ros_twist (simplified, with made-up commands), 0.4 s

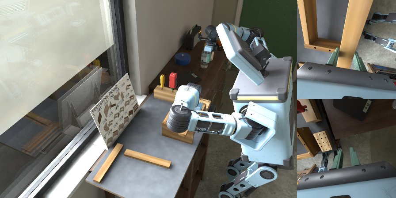R 409 -389 1131, 0 0 -100, 0 -100 0, 22. L 359 110 1016, 1 1 -100, -100 0 -1, 41. Base. Camera 40 1221 2078, 37 -69 -62, -90 -44 -4

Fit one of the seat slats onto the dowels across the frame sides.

right_twist: {linear: {x: -0.001, y: 0.000, z: 0.001}, angular: {x: 0.00, y: 0.00, z: 0.00}}
right_gripper: {position: 0.022}
left_twist: {linear: {x: 0.015, y: -0.192, z: -0.032}, angular: {x: -0.01, y: 0.01, z: 0.03}}
left_gripper: {position: 0.031}
cmd_vel: {linear: {x: 0.000, y: 0.000}, angular: {z: 0.000}}
